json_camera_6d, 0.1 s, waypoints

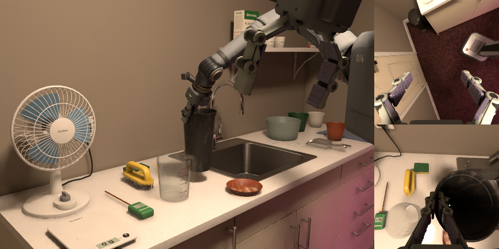R -2 -25 1318, -35 69 64, 75 -19 63, 5. L 115 -30 442, -28 91 30, 88 12 46, 106. Camera 507, 0 -98 -21
{"right": {"position": [-0.002, -0.025, 1.318], "rotation": [-0.555, -0.699, 0.451, 0.755, -0.195, 0.626], "gripper": 0.005}, "left": {"position": [0.115, -0.030, 0.442], "rotation": [-0.384, -0.392, 0.836, 0.881, 0.116, 0.459], "gripper": 0.106}}

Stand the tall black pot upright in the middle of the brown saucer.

{"right": {"position": [0.089, -0.021, 1.267], "rotation": [-0.315, -0.729, 0.608, 0.936, -0.134, 0.324], "gripper": 0.000}, "left": {"position": [0.116, -0.030, 0.442], "rotation": [-0.384, -0.393, 0.836, 0.880, 0.118, 0.460], "gripper": 0.106}}
